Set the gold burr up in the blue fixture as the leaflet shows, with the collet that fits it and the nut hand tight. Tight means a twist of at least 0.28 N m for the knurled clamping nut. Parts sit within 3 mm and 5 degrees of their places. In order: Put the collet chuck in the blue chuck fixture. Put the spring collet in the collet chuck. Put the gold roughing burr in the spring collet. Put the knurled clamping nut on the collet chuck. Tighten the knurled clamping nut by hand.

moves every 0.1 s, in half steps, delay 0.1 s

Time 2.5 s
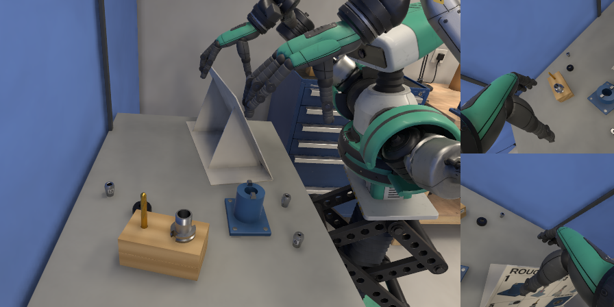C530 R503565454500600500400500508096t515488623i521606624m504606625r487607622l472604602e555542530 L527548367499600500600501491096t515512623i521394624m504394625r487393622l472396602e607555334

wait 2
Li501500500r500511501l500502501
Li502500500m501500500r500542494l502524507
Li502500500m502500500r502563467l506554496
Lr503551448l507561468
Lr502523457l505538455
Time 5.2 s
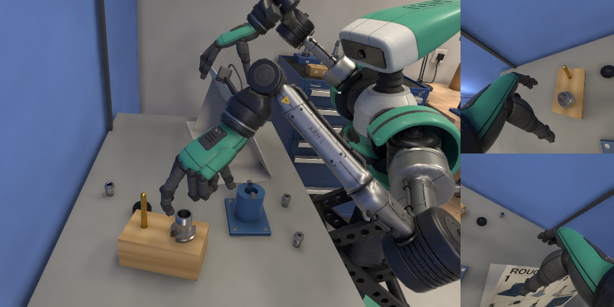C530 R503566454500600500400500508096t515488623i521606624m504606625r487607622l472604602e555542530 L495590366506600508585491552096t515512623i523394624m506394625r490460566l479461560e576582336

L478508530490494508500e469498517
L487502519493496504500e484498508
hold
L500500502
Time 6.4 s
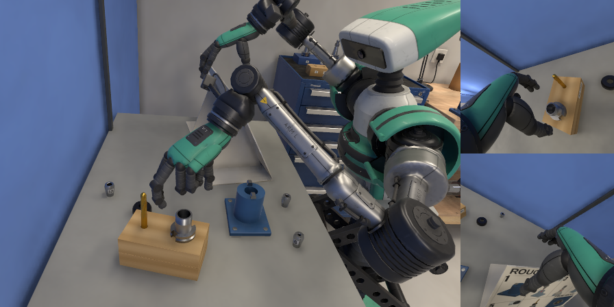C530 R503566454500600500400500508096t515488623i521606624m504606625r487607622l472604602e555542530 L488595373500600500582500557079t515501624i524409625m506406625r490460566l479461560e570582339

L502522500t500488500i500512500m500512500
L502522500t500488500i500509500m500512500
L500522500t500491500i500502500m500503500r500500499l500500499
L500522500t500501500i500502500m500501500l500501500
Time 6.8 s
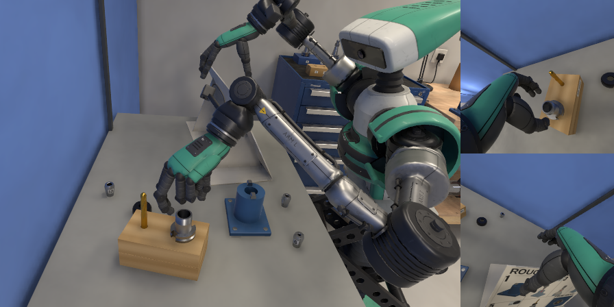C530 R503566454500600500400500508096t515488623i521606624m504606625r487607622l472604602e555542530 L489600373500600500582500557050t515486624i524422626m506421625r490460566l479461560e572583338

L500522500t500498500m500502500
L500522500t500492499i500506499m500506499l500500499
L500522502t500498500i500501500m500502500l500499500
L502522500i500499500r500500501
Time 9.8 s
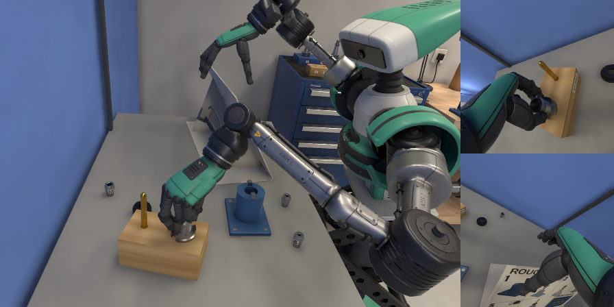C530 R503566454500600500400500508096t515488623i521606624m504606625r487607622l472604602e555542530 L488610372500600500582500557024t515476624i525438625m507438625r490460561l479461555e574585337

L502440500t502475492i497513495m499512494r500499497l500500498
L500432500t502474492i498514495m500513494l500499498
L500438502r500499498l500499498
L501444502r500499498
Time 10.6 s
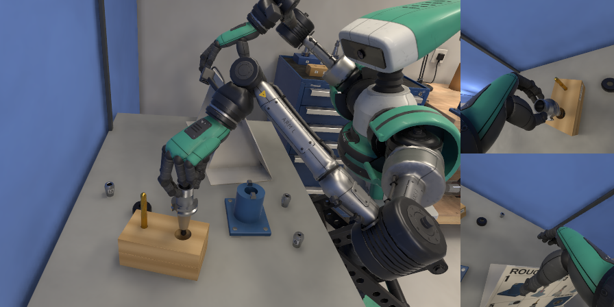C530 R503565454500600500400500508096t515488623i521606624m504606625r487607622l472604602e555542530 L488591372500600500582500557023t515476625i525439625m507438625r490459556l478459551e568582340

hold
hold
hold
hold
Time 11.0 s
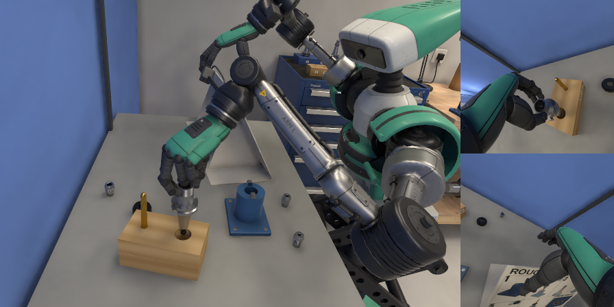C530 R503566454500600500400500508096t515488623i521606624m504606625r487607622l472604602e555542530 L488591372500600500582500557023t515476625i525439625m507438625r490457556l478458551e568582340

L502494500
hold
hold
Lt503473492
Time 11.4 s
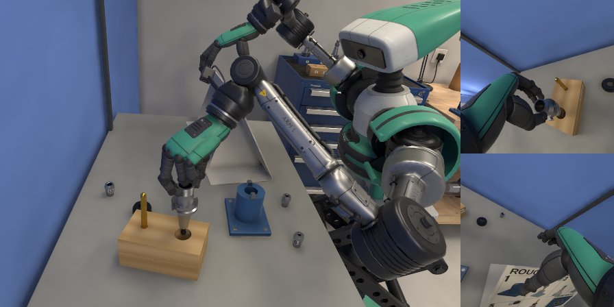C530 R503566454500600500400500508096t515488623i521606624m504606625r487607622l472604602e555542530 L488591372500600500582500557023t515476625i525439625m507438625r490457556l478458551e568582340

hold
L502492500500502500500
L503484503500510500500e507490496
L507476506500522500500
L516470512500538500500
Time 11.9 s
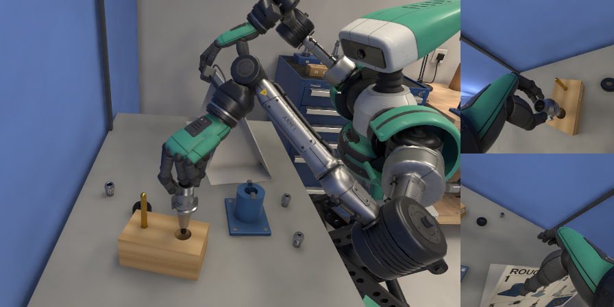C530 R503566454500600500400500508096t515488623i521606624m504606625r487607622l472604602e555542530 L488590373500600500584500554023t515476625i525439625m507438625r490457556l478458551e568581339

L523468522500550500500
L528470528502554500500
L532478531502554499500
L533482533500556498500
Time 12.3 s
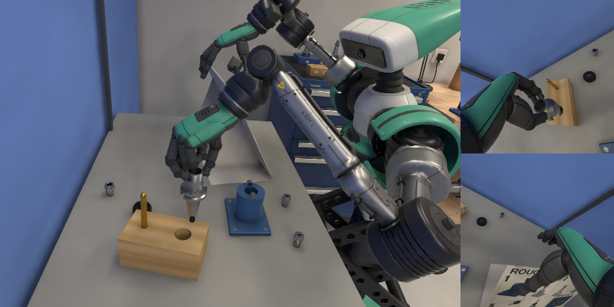C530 R503566454500600500400500508096t515488623i521606624m504606625r487607622l472604602e555542530 L492584377500600500597500523023t515476625i525439625m507438625r490457556l478458551e573580337

L535486533502556500500
L534488535502556500500
L535490533502554500500
L535492533502554499500
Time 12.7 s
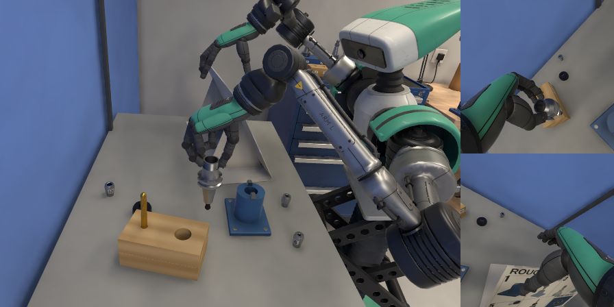C530 R503566454500600500400500508096t515488623i521606624m504606625r487607622l472604602e555542530 L499582384500600500598500482023t515476625i525439625m507438625r490457556l478458551e578579335

L534494535500556498500
L534494535500556498500
L536496536502556499500
L535496533502554499500
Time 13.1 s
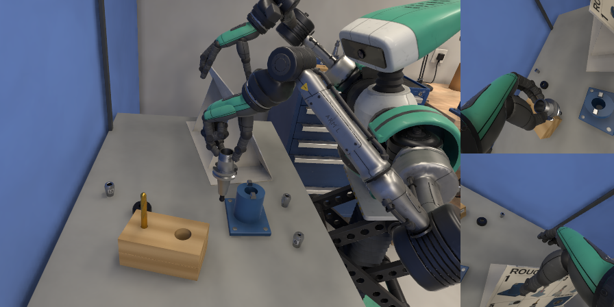C530 R503566454500600500400500508096t515488623i521606624m504606625r487607622l472604602e555542530 L506581391500600499583500444023t515476625i525439625m507438625r490457556l478458551e580579334

L535496533502554500500e493498502
L534500535500556498500
L534500535500556498500
L534504535500556498500
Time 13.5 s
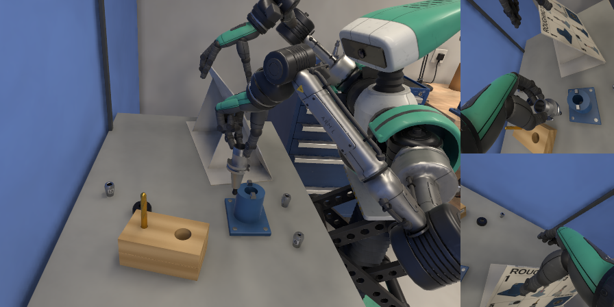C530 R503565454500600500400500508096t515488623i521606624m504606625r487607622l472604602e555542530 L514581399500600500553500415023t515476625i525439625m507438625r490457556l478458551e579579335

L534504535502554499500t504473491i497513496m499512495
L535506533500554498500
L532506531500552500500
L525504525500542500500
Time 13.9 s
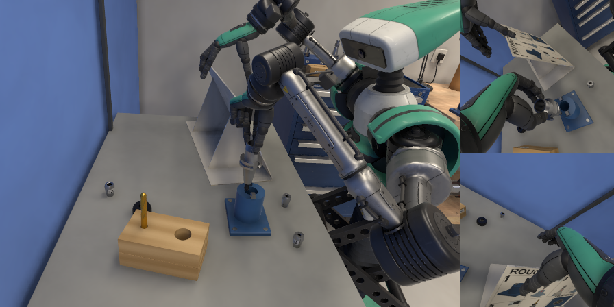C530 R503566454500600500400500508096t515488623i521606624m504606625r487607622l472604602e555542530 L521583406500600500514500401023t516476624i525438626m506438625r490457556l478458551e573582337

L518504517500528498500
L510500509500514498500
hold
L502496500t501475492i497515494
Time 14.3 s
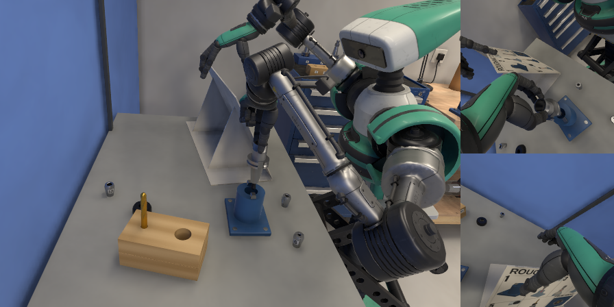C530 R503566454500600500400500508096t515488623i521606624m504606625r487607622l472604602e555542530 L525585410500600500491500400023t517475624i525437626m506438626r490457556l478458551e568584340

hold
L500498502
L497508503500502498500e500498500
L495522505502504499500e505502497
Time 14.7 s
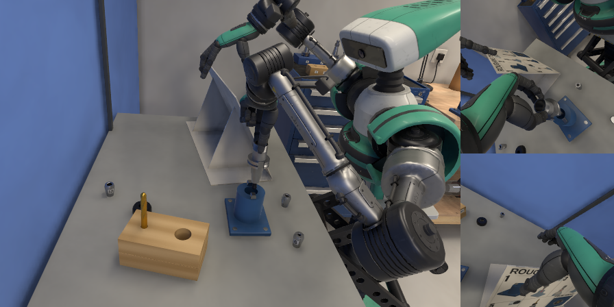C530 R503566454500600500400500508096t515488623i521606624m504606625r487607622l472604602e555542530 L525585410500600500491500400023t516476624i525438626m506438626r490457556l478458551e568584340

L497534505e512506493
L499544504502502500500
L500546500
L502546500
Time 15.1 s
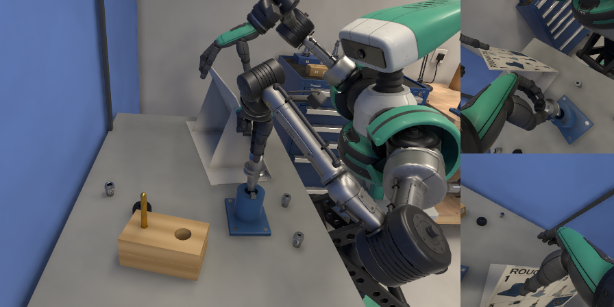C530 R503566454500600500400500508096t515488623i521606624m504606625r487607622l472604602e555542530 L524593411501600502489502401023t516476624i525438626m506438626r490457556l478458551e571585338

L502538500
L502526500
L502512500
hold
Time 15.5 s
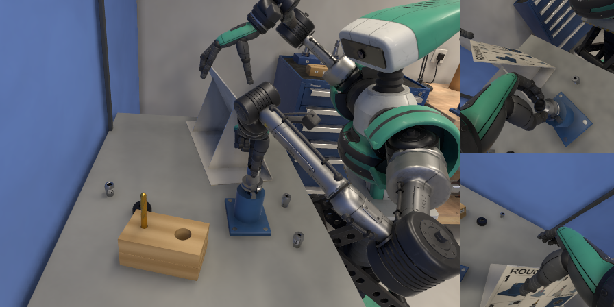C530 R503565454500600500400500508096t515488623i521606624m504606625r487607622l472604602e555542530 L524602411501600502489502401023t516476624i525438626m506438626r490457556l478458551e574586337

Lt501474492i497513496
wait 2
L500504500
L500508500
L500510500
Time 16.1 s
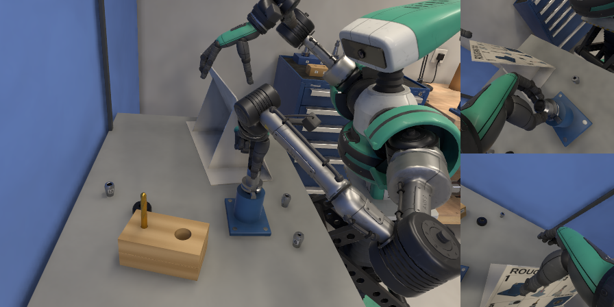C530 R503565454500600500400500508096t515488623i521606624m504606625r487607622l472604602e555542530 L524602411501600502489502401023t516476624i524438626m506438625r490457556l478458551e575586336

L500496500
hold
hold
hold
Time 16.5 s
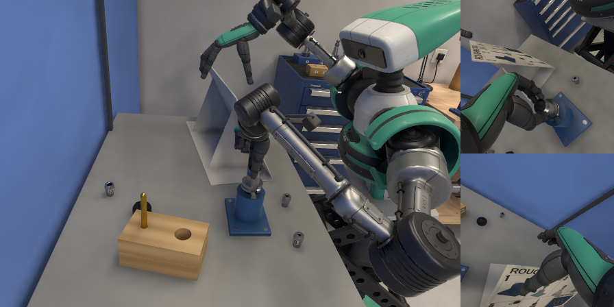C530 R503566454500600500400500508096t515488623i521606624m504606625r487607622l472604602e555542530 L524602411501600502489502401023t516476624i524438626m506438625r490457556l478458551e575586336

hold
Lt500474492
hold
L500498502500496500500
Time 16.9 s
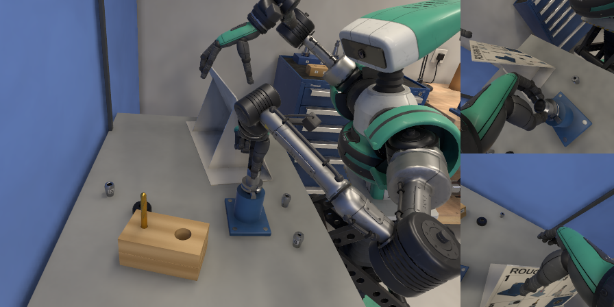C530 R503565454500600500400500508096t515488623i521606624m504606625r487607622l472604602e555542530 L524602411501600502489502401023t516476624i524438626m506438625r490457556l478458551e575586336

L500500502498494500500
L500500500498492500500
L500498500500492500500
L500498500500492500500
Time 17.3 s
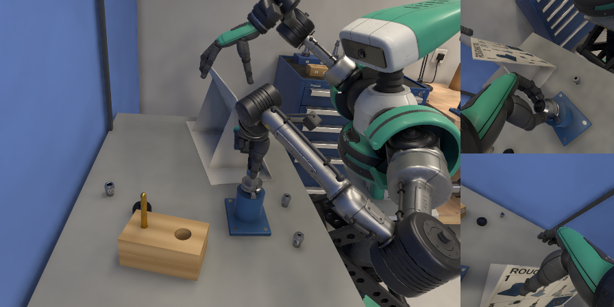C530 R503565454500600500400500508096t515488623i521606624m504606625r487607622l472604602e555542530 L524602411501600501492501400023t514476624i524438626m506438625r490457556l478458551e575586336

L502500500500492500500
L500500500500490500500
L500500500500490500500
L500500500500492500500
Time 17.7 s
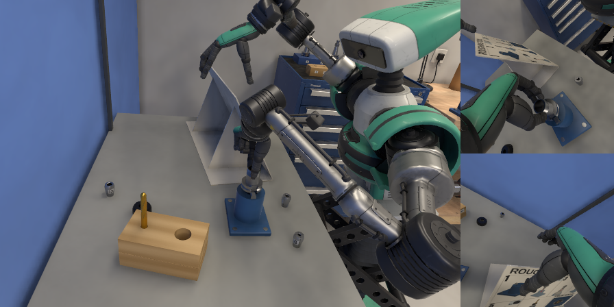C530 R503565454500600500400500508096t515488623i521606624m504606625r487607622l472604602e555542530 L524602411501600502499502400023t514476624i524438626m506438626r490457556l478458551e577585335

L500498500500492500500
hold
Lt504474492
hold
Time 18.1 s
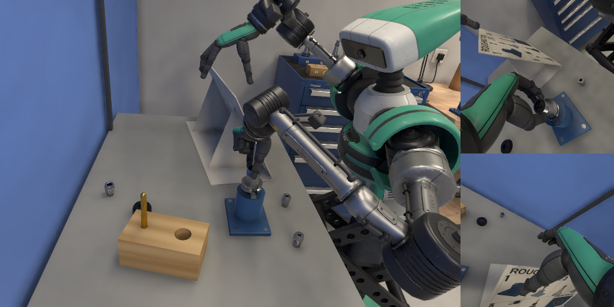C530 R503565454500600500400500508096t515488623i521606624m504606625r487607622l472604602e555542530 L524602411501600502504502400023t514476624i524438626m506438626r490457556l478458551e579584335

hold
hold
L500500502498504500500
L500500502498508500500
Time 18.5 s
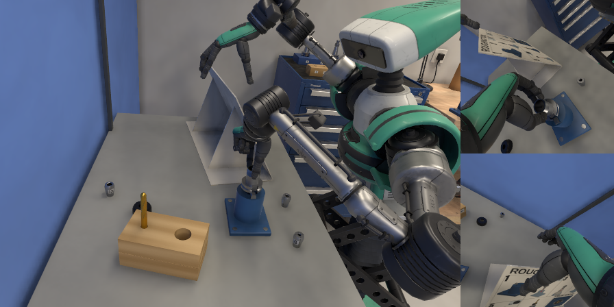C530 R503565454500600500400500508096t515488623i521606624m504606625r487607622l472604602e555542530 L524602411501600502504502400023t514476624i524438626m506438626r490457556l478458551e579584335

L502500500500510500500
L502500500500510500500
L500498500500510500500
L500498500500510500500
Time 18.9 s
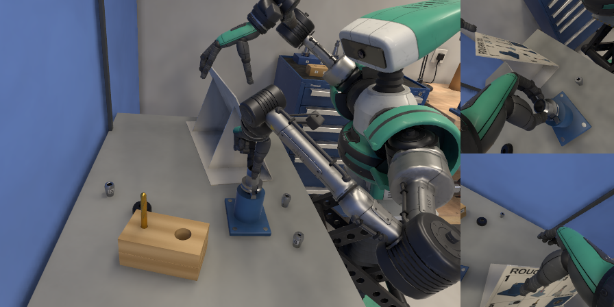C530 R503565454500600500400500508096t515488623i521606624m504606625r487607622l472604602e555542530 L524602411501600501498501400023t515476624i524438626m506438625r490457556l478458551e577585336

L500500502500510500500
L501500502500510500500
L502498500500508500500
L500498500500508500500
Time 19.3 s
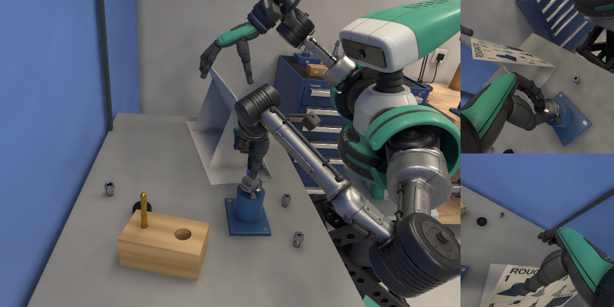C530 R503565454500600500400500508096t515488623i521606624m504606625r487607622l472604602e555542530 L524602411501600502490502400023t516476624i524438626m506439625r490457556l478458551e574586337

L500500500500510500500
L502500500500510500500
L502500500500510500500
L500498502498510500500t500473491m499511495
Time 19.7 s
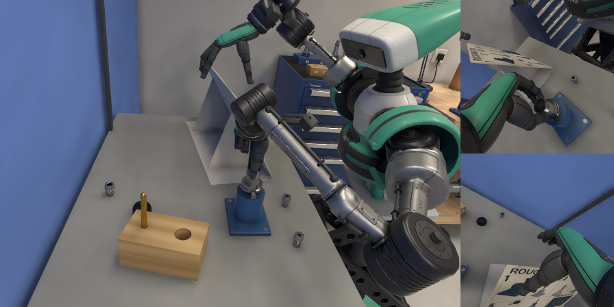C530 R503565454500600500400500508096t515488623i521606624m504606625r487607622l472604602e555542530 L524602411502600502484502401023t516476624i524438626m506439625r490457556l478458551e573587337

L500500502498508500500
L500500500500508500500
hold
L500498502500504500500
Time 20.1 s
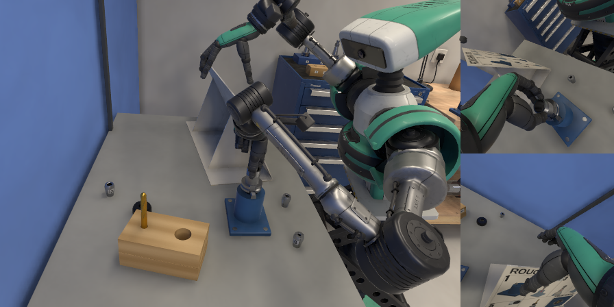C530 R503565454500600500400500508096t515488623i521606624m504606625r487607622l472604602e555542530 L524602411502600501477502403023t515476624i524438626m505439625r490457556l478458551e571588339

hold
L501500502500504500500
L502500500
L500498500500502500500
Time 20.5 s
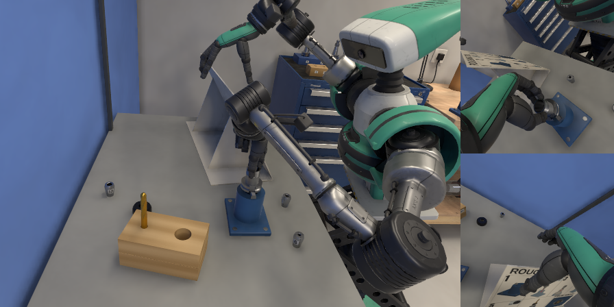C530 R503565454500600500400500508096t515488623i521606624m504606625r487607622l472604602e555542530 L524602411502600501475502403023t515476624i524438626m505438625r490457556l478458551e570588339

hold
hold
hold
L502500500500498500500
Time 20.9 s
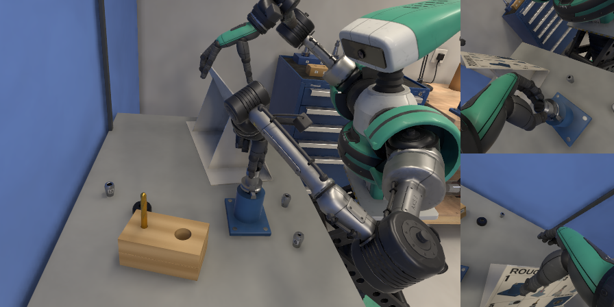C530 R503565454500600500400500508096t515488623i521606624m504606625r487607622l472604602e555542530 L524602411502600501474502404023t515476624i524438626m505438625r490457556l478458551e570588339

L502498500500494500500
L500498500500492500500
L500500502500490502500
L500500502500490502500
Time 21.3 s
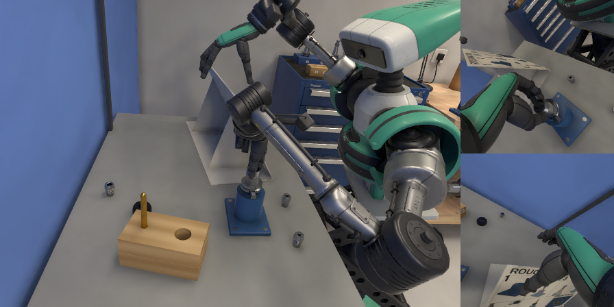C530 R503565454500600500400500508096t515488623i521606624m504606625r487607622l472604602e555542530 L524602411502600501478502402023t514476624i524438626m505438625r490457556l478458551e571588339

L502498500500492500500
L500500500500492500500
L500500500500490500500
L500498500500490500500
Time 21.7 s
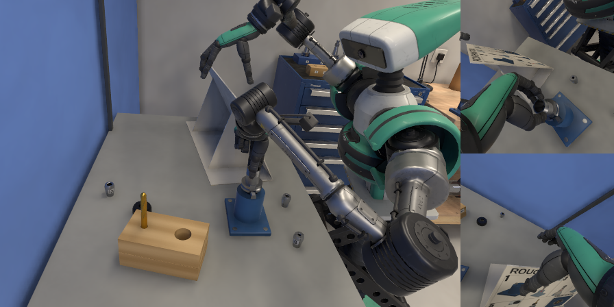C530 R503565454500600500400500508096t515488623i521606624m504606625r487607622l472604602e555542530 L524602411501600501485502401023t514476624i524438626m505438625r490457556l478458551e573587337

L500500500500492500500
L500500502500492500500
L500498500500490500500
L500498500500490500500
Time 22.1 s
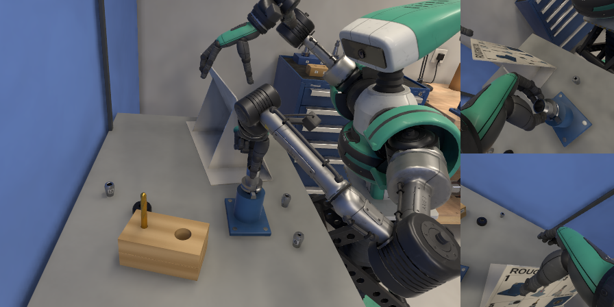C530 R503565454500600500400500508096t515488623i521606624m504606625r487607622l472604602e555542530 L524602411502600502491502400023t514476624i524438626m505438625r490457556l478458551e575587337

L500500500500492502500
L500500500500492502500
L500498500500490500500
L500498500500490500500
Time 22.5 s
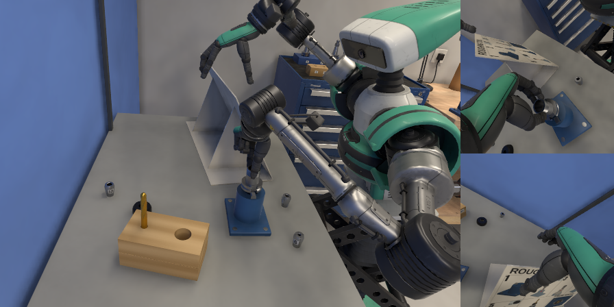C530 R503565454500600500400500508096t515488623i521606624m504606625r487607622l472604602e555542530 L524602411501600502498502400023t513476624i524438626m505438625r490457556l478458551e577586335

L500500500500492500500
L500500502500492500500
L500498502500490500500
L502498500498490500500t504474492i497514495
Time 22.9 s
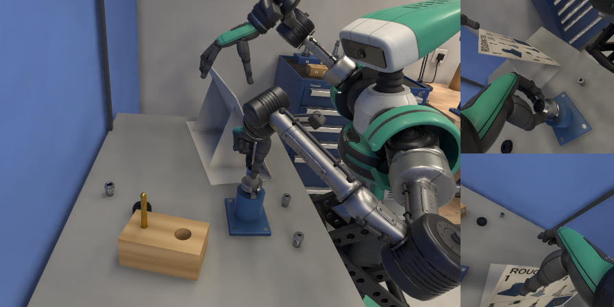C530 R503565454500600500400500508096t515488623i521606624m504606625r487607622l472604602e555542530 L524602411501600502505502400023t513476624i524438626m505438625r490457556l478458551e578585335

L502500500500492500500
L500500500500492502500
L500498500500490502500
L500498500500490500500
